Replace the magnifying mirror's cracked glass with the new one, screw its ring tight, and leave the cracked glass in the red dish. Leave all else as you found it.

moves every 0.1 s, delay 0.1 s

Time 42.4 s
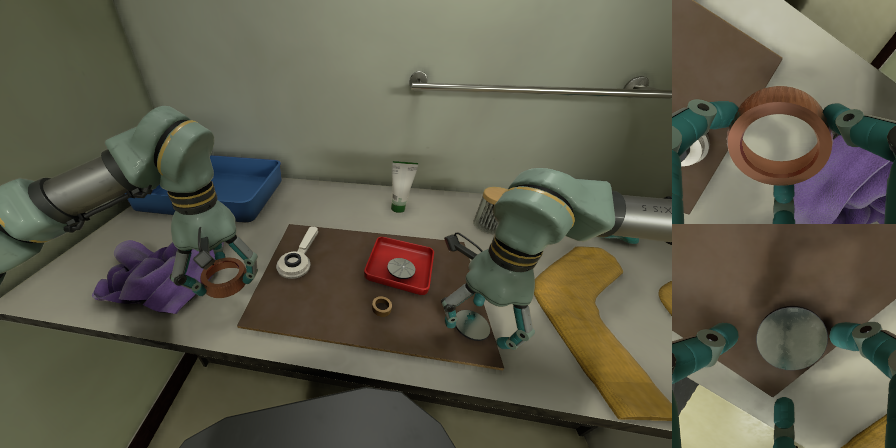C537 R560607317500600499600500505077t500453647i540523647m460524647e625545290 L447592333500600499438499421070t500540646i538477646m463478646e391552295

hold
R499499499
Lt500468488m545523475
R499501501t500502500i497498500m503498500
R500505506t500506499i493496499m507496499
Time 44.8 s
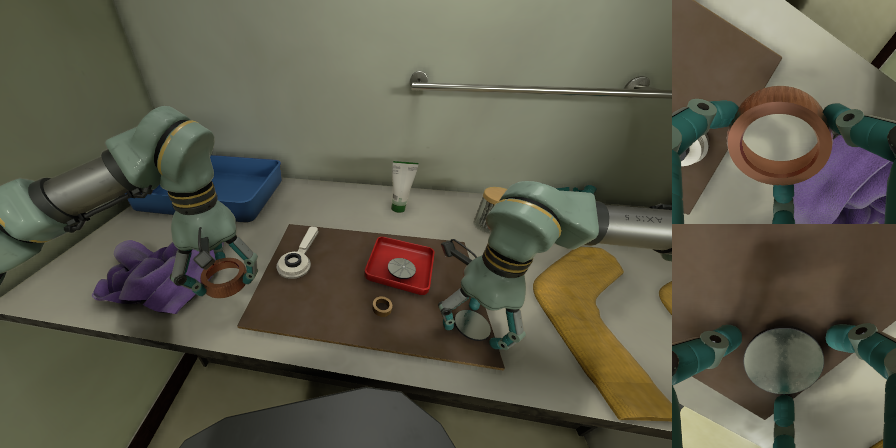C537 R561611320500600500600500505072t500456646i538522647m462522647e625547291 L447592333500600499438499421070t500540645i539477646m463478646e391552295

R499500499t500505500i494496499m506496499
Rt500506499i491495498m508495498
Rt500507499i490495498m509495498
Rt500507499i491495499m508496499
Rt500507499i493496499m507496499
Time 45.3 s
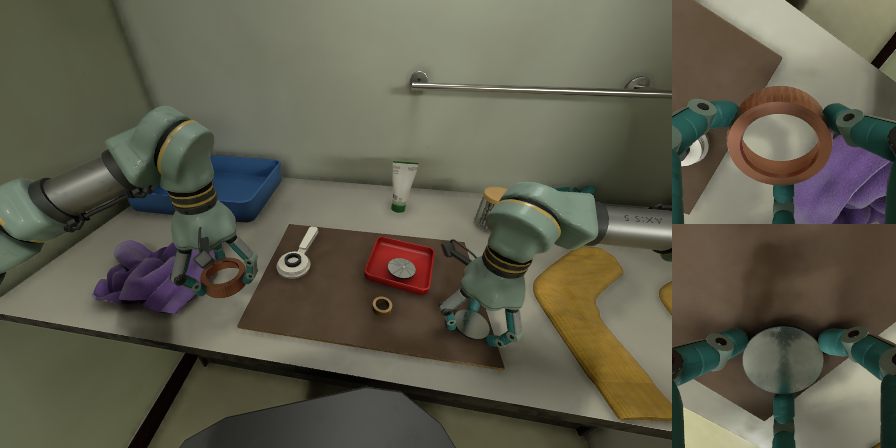C537 R561612320500600500600500505058t500462646i532518646m468518645e624547291 L447592333500600499438499421070t500540645i539477646m463478646e391552295

hold
hold
R497485500t500505499
R493472502
R478464509
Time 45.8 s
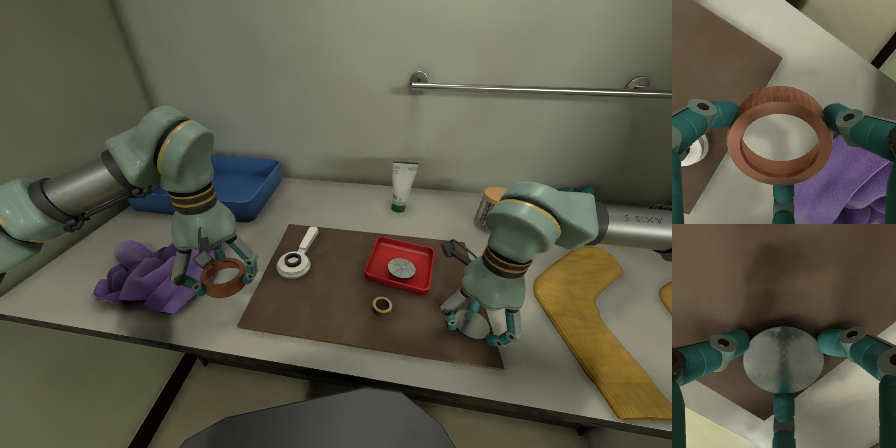C537 R560608321500600500600500505057t500463646i532518646m468518646e624545292 L447592333500600499438499421070t500540645i539477646m463478646e391552295

R461467515
R447477522
R440487525
R438494526
